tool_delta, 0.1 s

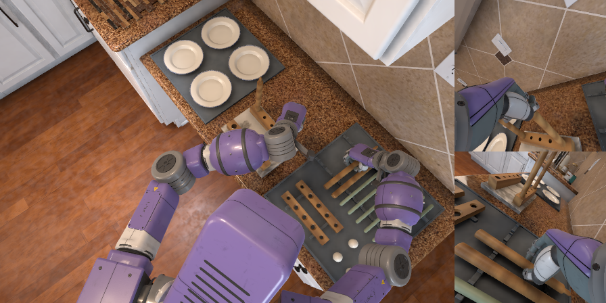R 397 1081 319, 6 100 -7, -60 9 79, 15, tips 15 32 124, 23 62 125, 6 62 125, -10 41 63. L 163 881 397, 9 97 21, -36 22 -90, 0, tips 34 -65 102, 20 -42 64, 6 -40 64, -10 -38 59. Base. Camera 1118, -5 94 33, 100 5 0

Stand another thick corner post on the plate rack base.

R498500487500500500486t501511497i500496499m500493498r500500498 L498500499496500500500t500499500i502501500m499501500r500500501 B500500500
